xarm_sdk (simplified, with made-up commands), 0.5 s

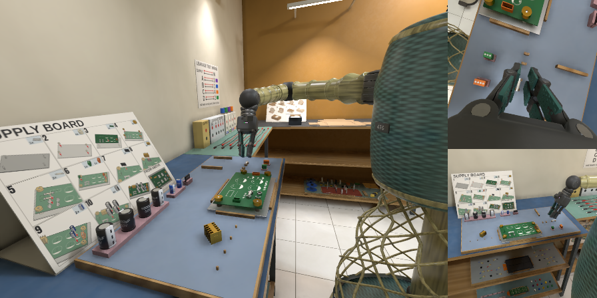R 601 -177 77, 11 41 -90, 97 -26 0, 17. Base. Camera 627 648 300, 7 -97 -24, -100 -6 -5
arm.set_servo_cartesian([601.0, -177.2, 76.8, 179.8, -25.3, 75.2])
arm.set_gripper_position(129)
base.move(0.0, 0.0, 0.0)

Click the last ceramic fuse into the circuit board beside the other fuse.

arm.set_servo_cartesian([601.0, -177.3, 69.2, 179.7, -25.0, 75.2])
